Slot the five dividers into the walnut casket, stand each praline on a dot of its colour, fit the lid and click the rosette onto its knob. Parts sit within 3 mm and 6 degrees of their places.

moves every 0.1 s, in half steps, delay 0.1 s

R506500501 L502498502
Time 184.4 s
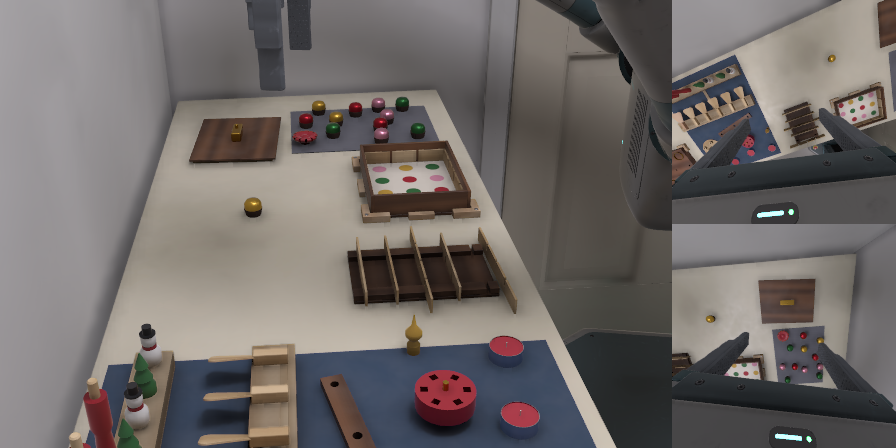C529 R471586583500600500517500599128e548552599 L486569462500600500516500599128e562531438

B500503500
B500511501
B500523502
B500535503
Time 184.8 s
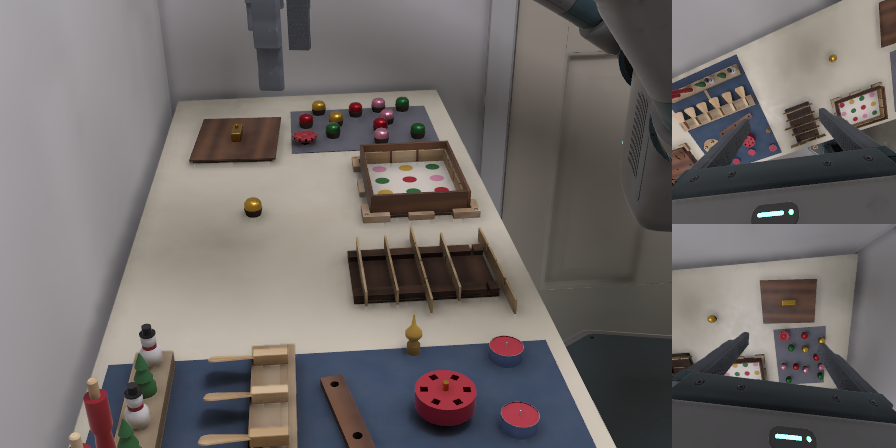C529 R470586581500600500516500599128e547552597 L486569460500600500516500599128e562531436

B500545504
B499554504
B499561505
B499566505
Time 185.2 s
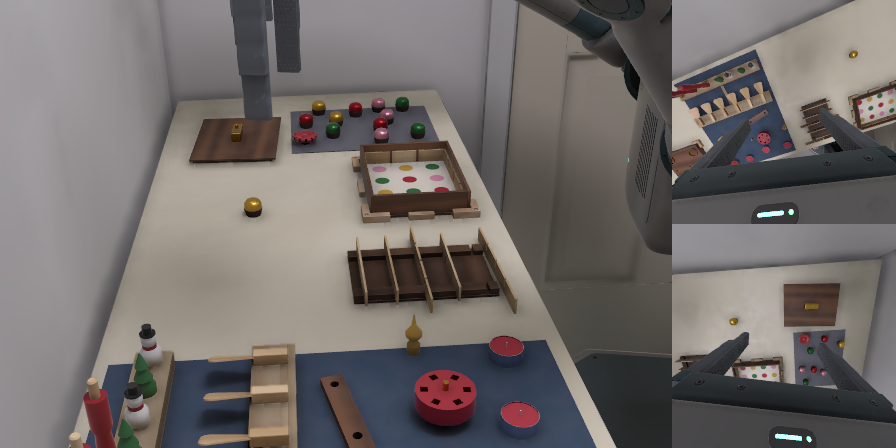C529 R466586556500600500515500599128e543552572 L483569435500600500515500599128e560531412

B500569506
R505500503 L502498502 B500571506
B500570506
B499566505
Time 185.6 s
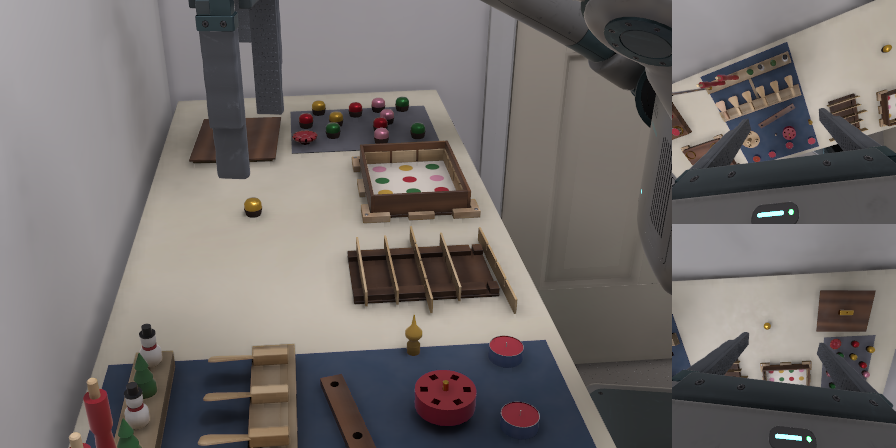C529 R462586528500600500514500599128e539552549 L481569407500600500513500599128e558531390

B499561505
B499554504
B500546504
B500536503
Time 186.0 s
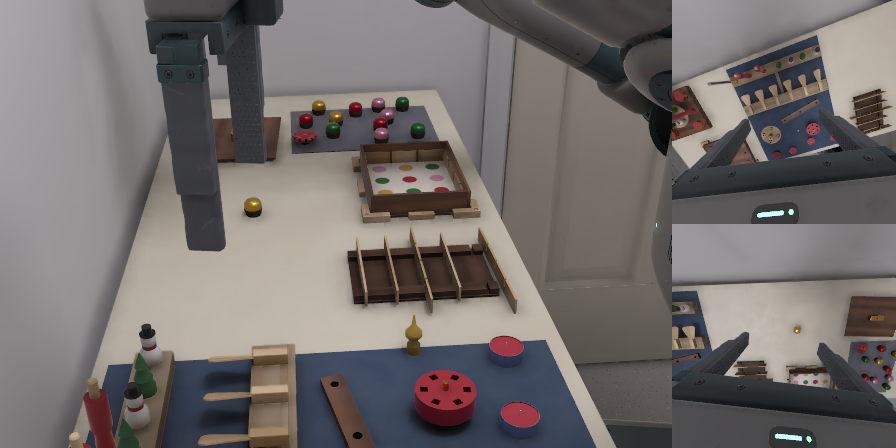C529 R458586499500600500512500599128e535552518 L479569379500600500512499599128e556531359

B500525502
B500513501
hold
hold
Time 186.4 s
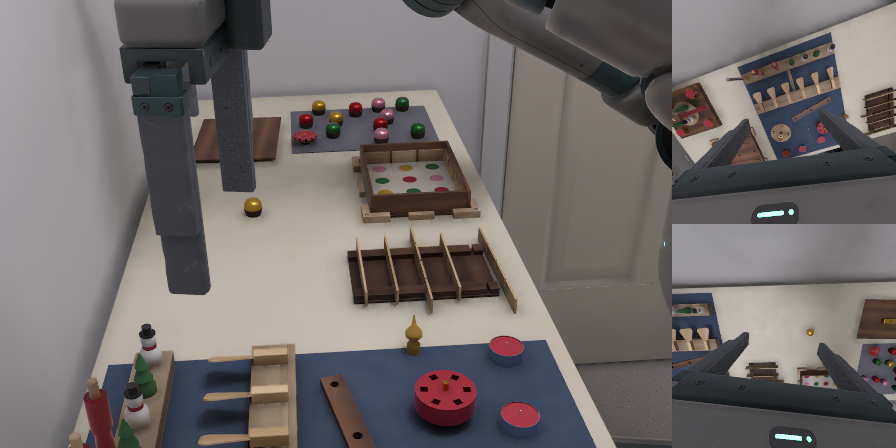C529 R457586492500600500512500599128e533552511 L478569371500600500512500599128e556531352

hold
hold
hold
hold
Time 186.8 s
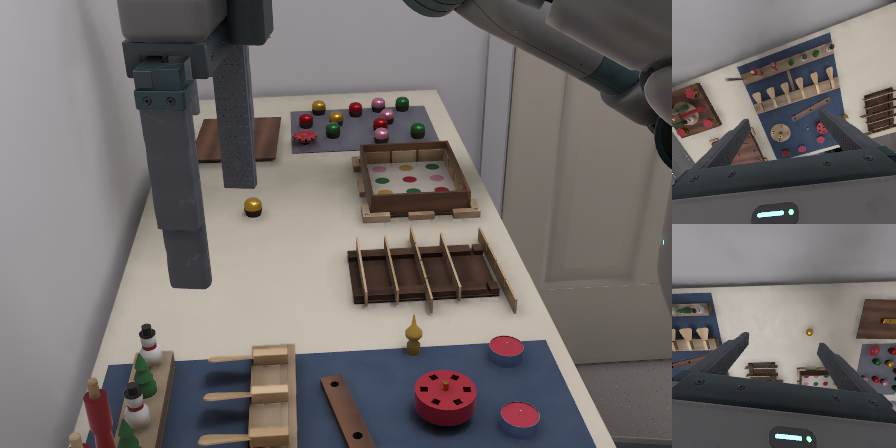C529 R457586492500600500512500599128e533553511 L478569372500600500512500599128e556531352

hold
hold
hold
R506502501500498500500
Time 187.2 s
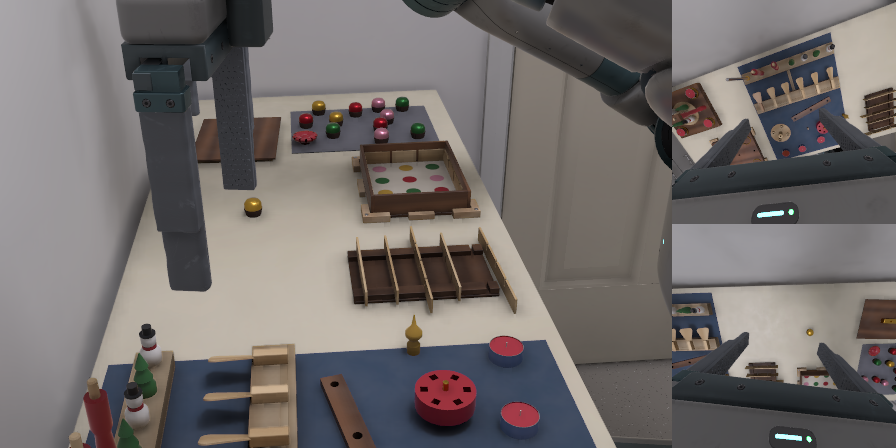C529 R457586492500600500512500599128e533553511 L478569372500600500512500599128e556531351

R508506499500494500500
R510510496500490498500
R513514496499484496500
R515518491501480496500
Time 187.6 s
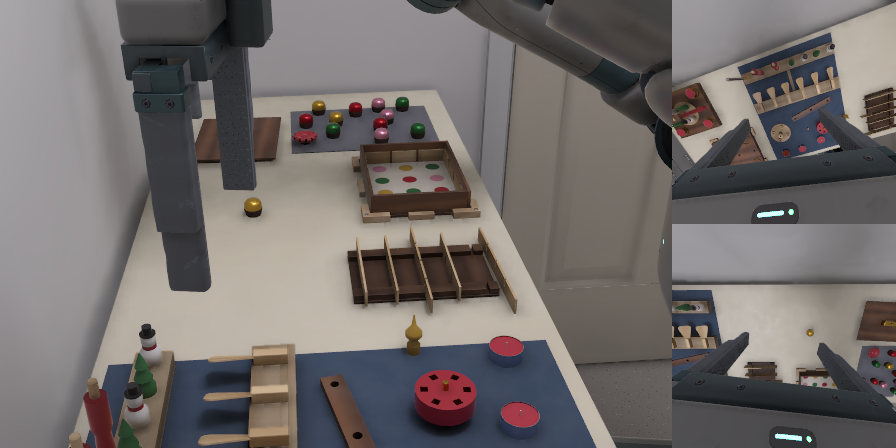C529 R458587491501600500509500600128e534552512 L478569372500600500512500599128e556531351

R518524489501474496500
R522526486501470496500
R528528483499466494500
R533530480499462494500
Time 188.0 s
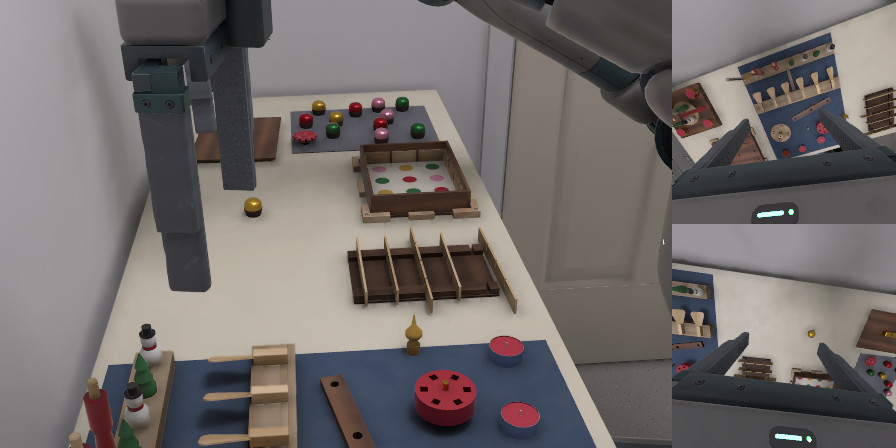C529 R460591489504600502494499600128e534550515 L478569372500600500512500599128e556531351

R539532475499458494500
R544532472497454494500
R552532469497450494500
R560532468497446494500
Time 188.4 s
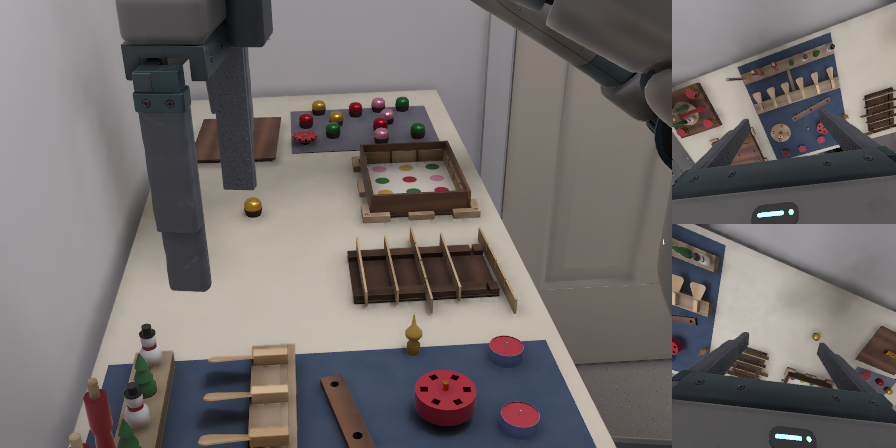C529 R466597485507600502470500595128e536547521 L478569372500600500512500599128e556531351

R566530467495444497500 L502498502
R573526466495440497500
R580524467494440499500
R588522467494438499500
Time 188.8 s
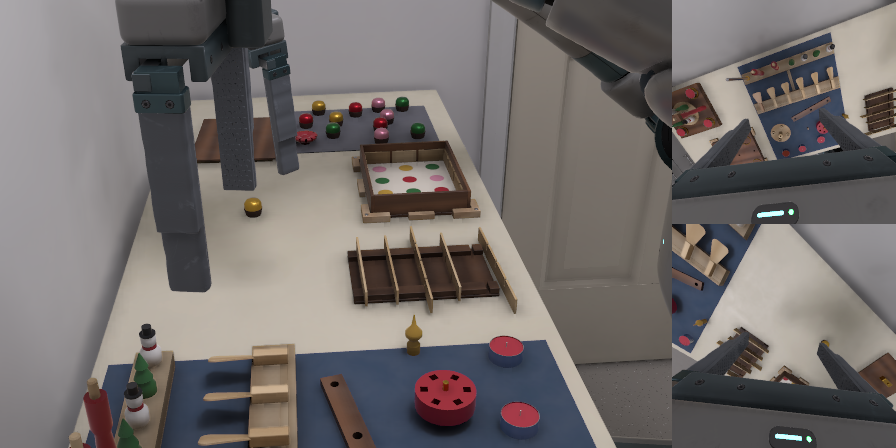C529 R478602478508600503438502578128e539543530 L478569372500600500512500599128e556531351

R592520471494440501500
R595518472494440501500
R595516476494440501500e517488542
R598514478494442501500
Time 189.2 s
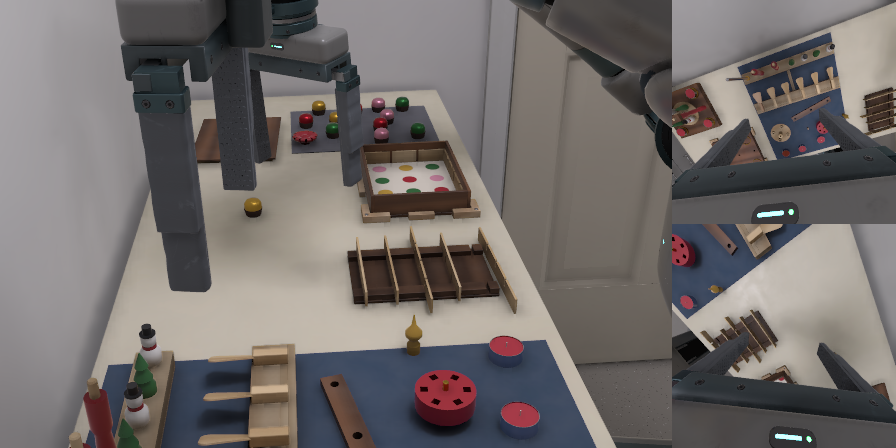C529 R491606474506600503417503556128e541541537 L478569372500600500512500599128e556531351

R597512484496444503500
R593512489496448503500e516492538
R588510492496452503500e514492534
R582510495496456503500e513492532
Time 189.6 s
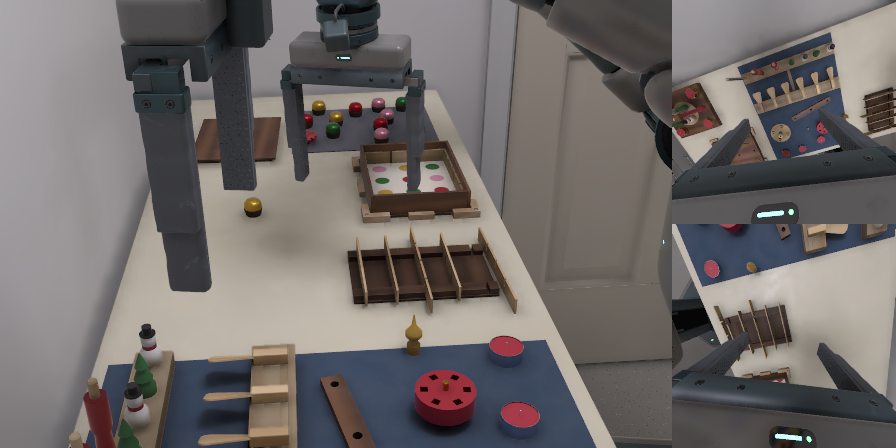C529 R506608471503600502404503527128e545538543 L478569372500600500512500599128e555531352

R575508498496460503500e513494528
R567508501496464503500e510498527
R557508503496470503500e510500523
R547506502498476502500
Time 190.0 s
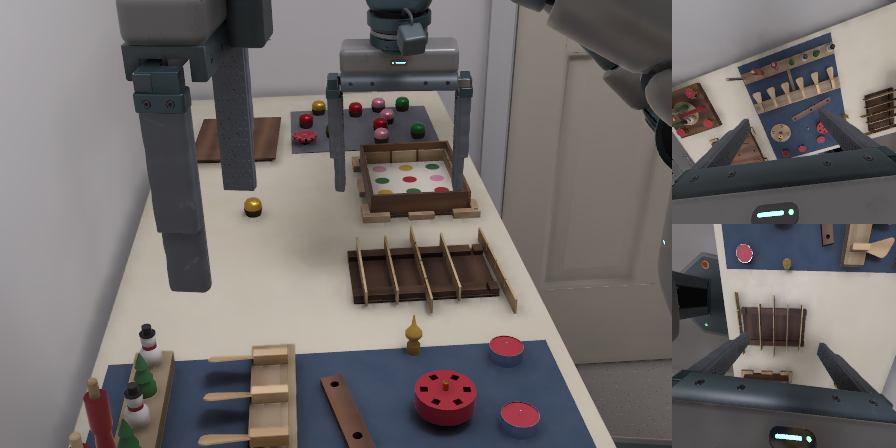C529 R519610470501600501400500502128e548537550 L478569372500600500512500599128e555531351

R535504502498484500500
R523502502500490500500
R512500502
hold
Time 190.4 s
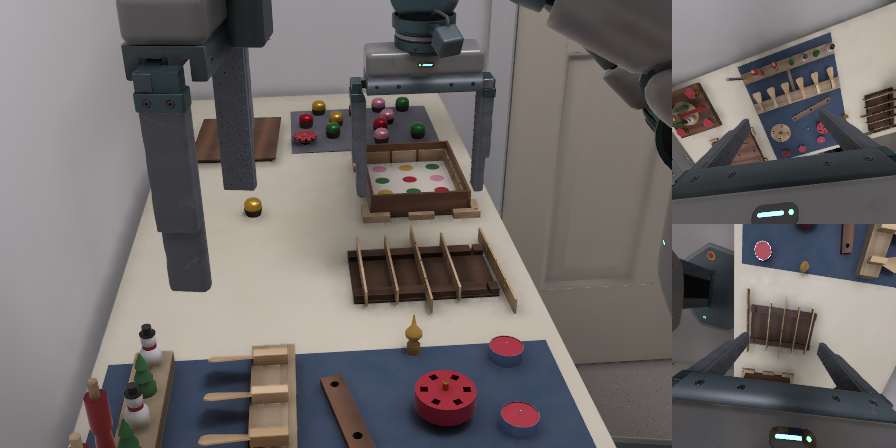C529 R523611471500600500400500495128e549536551 L478569372500600500512500599128e555531352

hold
hold
hold
R502498502
R505496503
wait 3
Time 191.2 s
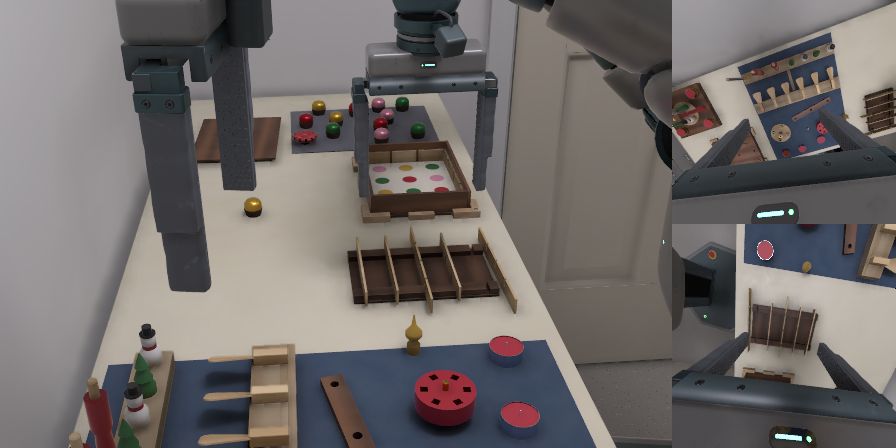C529 R524611471500600500400500494128e549536551 L478569372500600500512500599128e555531352

hold
R502514502500500500460
R502528502500500500460
R502540502500500500460
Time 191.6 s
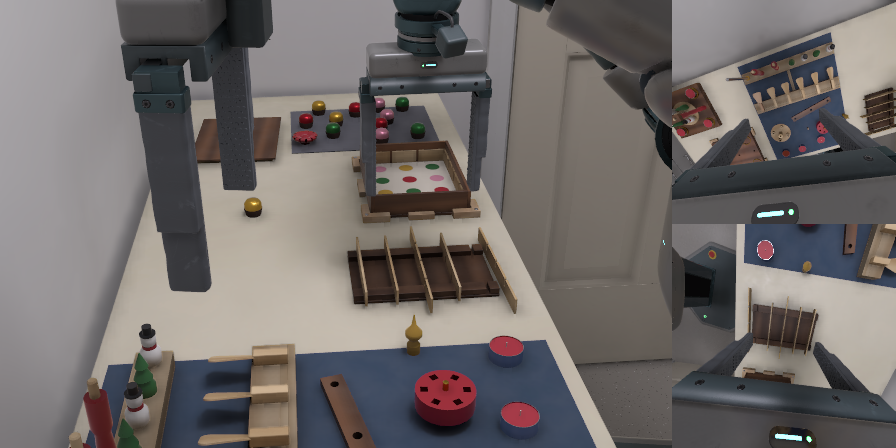C529 R524612471500600500400500494088e549537551 L478569372500600500512500599128e555531352

R500540502498500500460e486514500
R502534502498500500460
R502524502500500500462
R502514502
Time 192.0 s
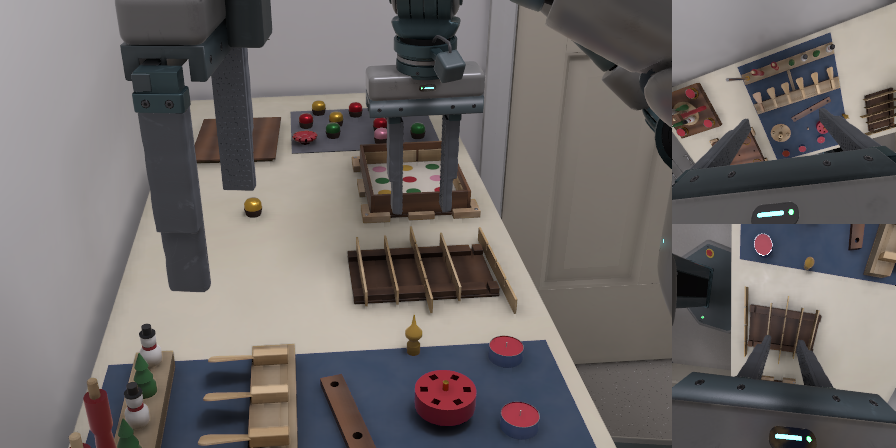C529 R524618471500600500400500494033e547539552 L478569372500600500512500599128e555531351

hold
hold
hold
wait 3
R502516502
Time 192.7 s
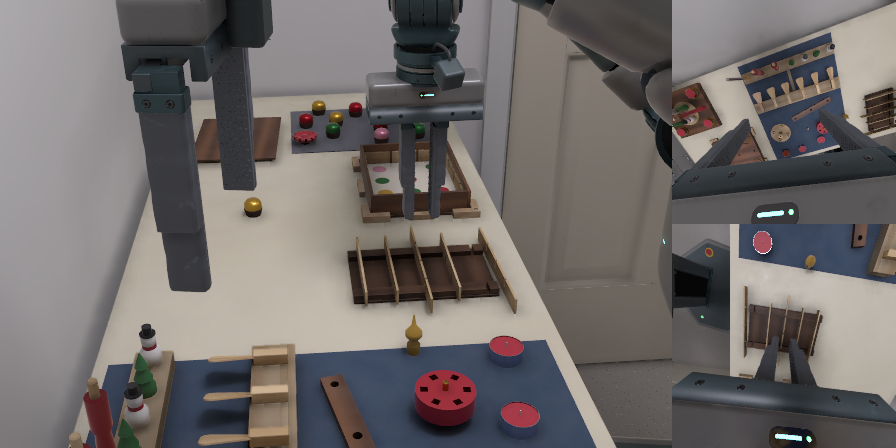C529 R524619471500600500400500494019e547539551 L478569372500600500512500599128e556531351

R502536502
R505562503
R505576503498500500500e476532500
R505578503e477530498
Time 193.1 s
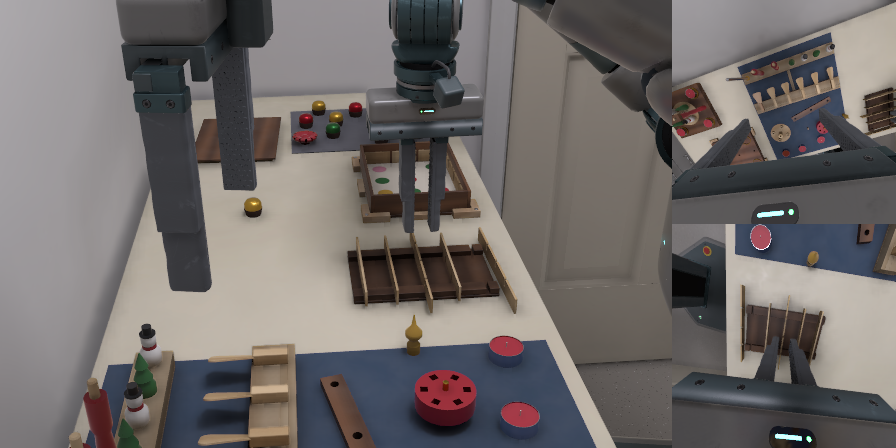C529 R524626471500600500400500494019e545541552 L478569372500600500512500599128e555531351

R505572503
R503554504
R502538502
R502520502
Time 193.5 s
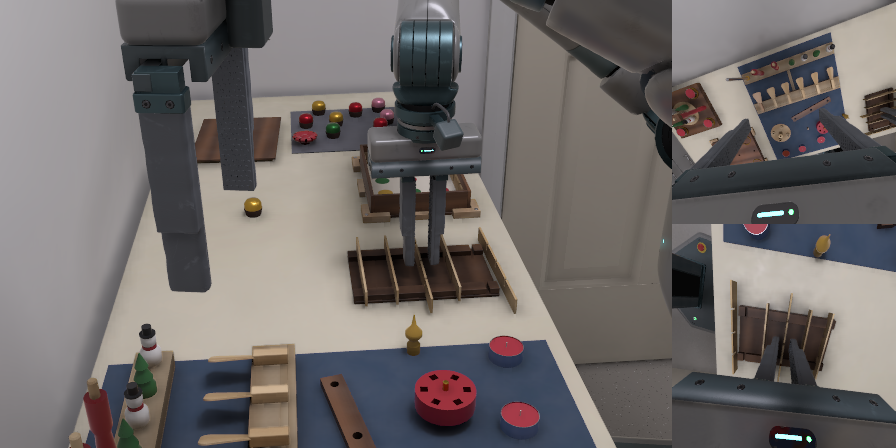C529 R524637471500600500400500494019e541546551 L478569372500600500512500599128e555531351

R502510502
hold
R502500502500500500481
hold
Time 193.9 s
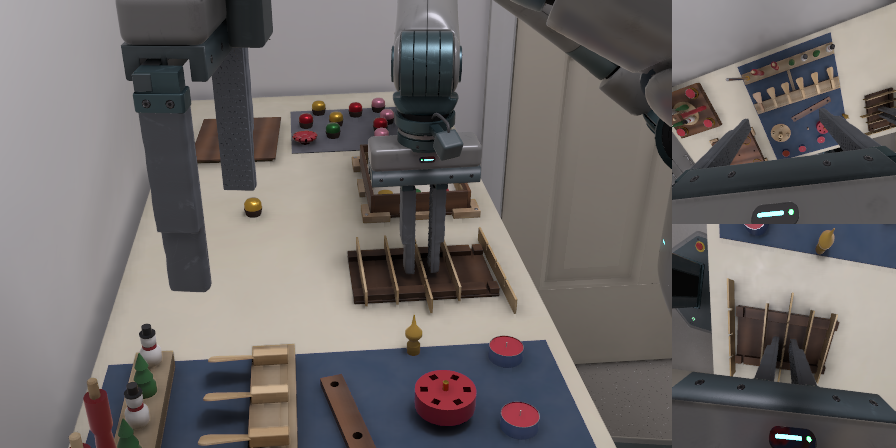C529 R524639471500600500400500494019e540547551 L478569372500600500512500599128e556531351

hold
hold
R502496502
R502488502
R502476502
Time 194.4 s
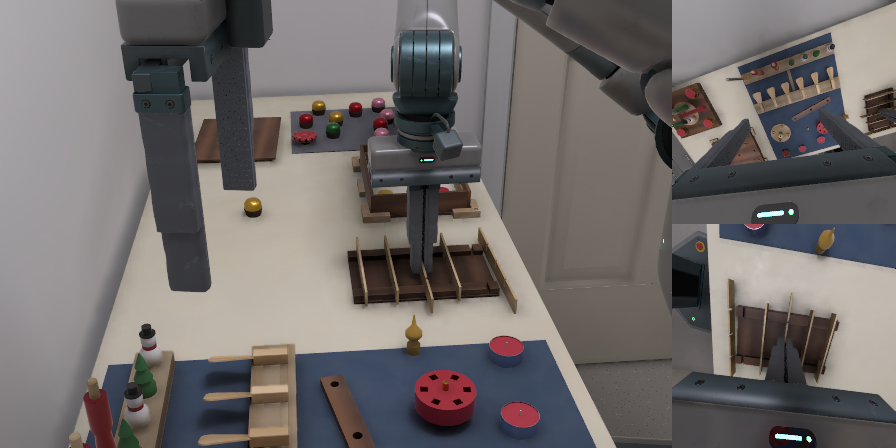C529 R524639471500600500400500494002e540547551 L478569372500600500512500599128e556531351

R502458502
R501444506500500502500
R499432529e531474529
R498428559501500504500e544472556
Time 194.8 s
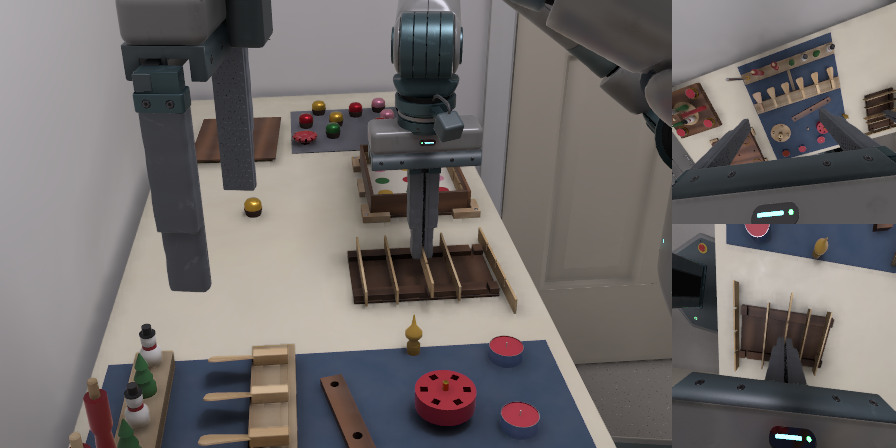C529 R524633472500600500400500494002e542545552 L478569372500600500512500599128e556531351

R496442602501500506500e554484593
R496462634501500508500e558502618
R493484653502500510500e564518633
R492494659504500510500e569528635
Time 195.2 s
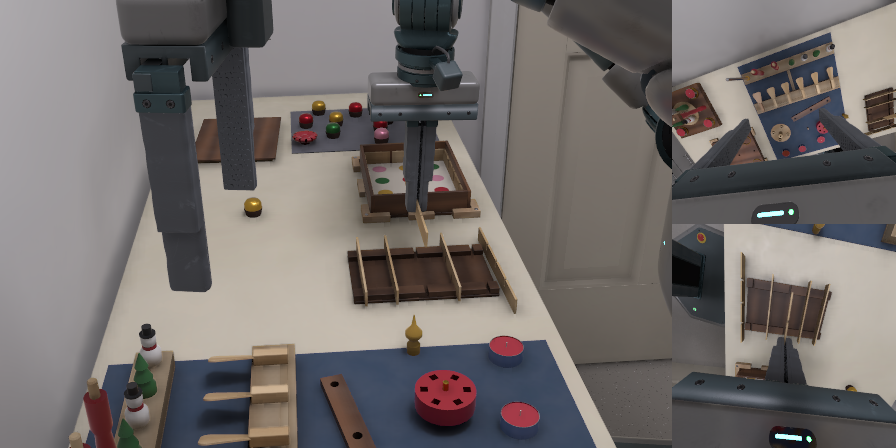C529 R523624491496600500400496494002e553543571 L478569372500600500512500599128e555531352

R492498661504500512500e574536632
R494498659504500512500e580540627
R494502659504500512500e583548620
R494506651504500510500e581552608
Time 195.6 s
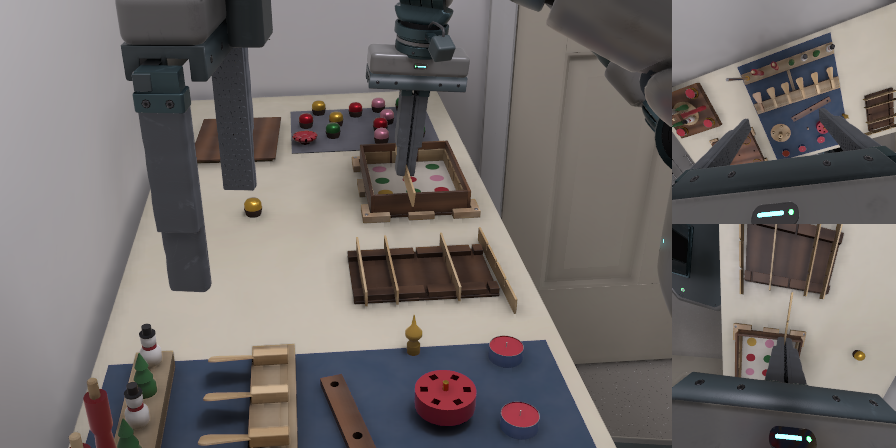C529 R522624514490599501401490494002e563547587 L478569372500600500512500599128e555531351

R494516627e567550586
R497522594503500504500
R499524555
R500520524
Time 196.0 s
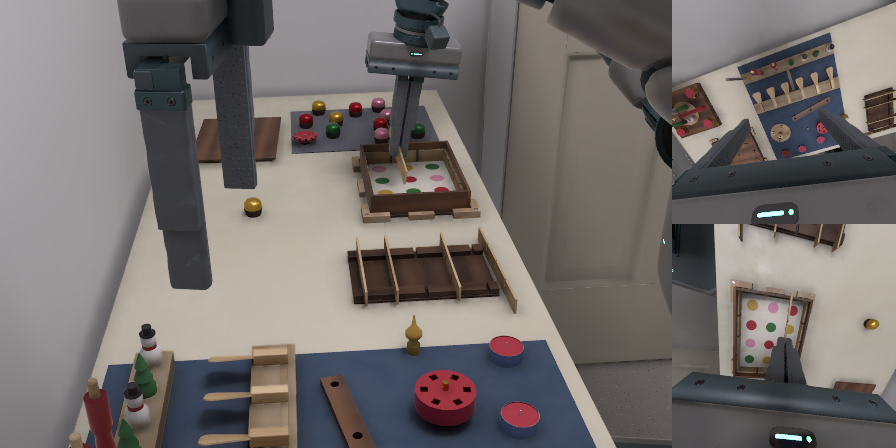C529 R521626534487599502401487494002e575555603 L478569372500600500512500599128e555531351

R501512508
R500506500500500502500
hold
hold
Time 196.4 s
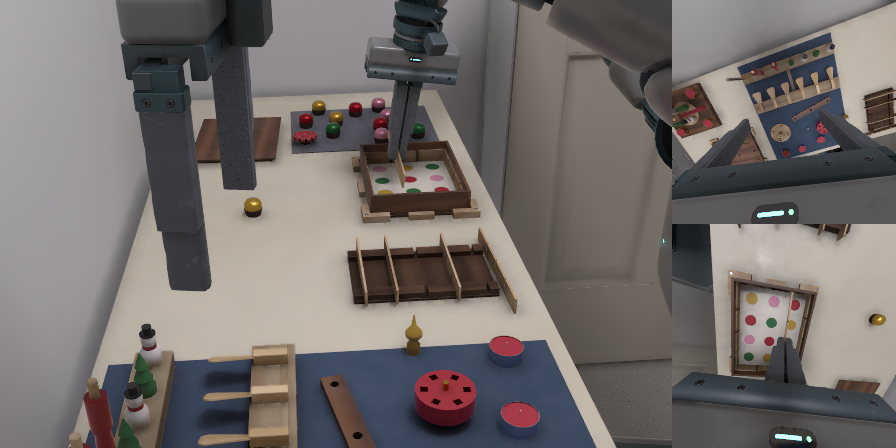C529 R520629536486599502401486494002e576558605 L478569372500600500512500599128e555531351

R502498500
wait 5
R502498498
hold
hold
R502500500
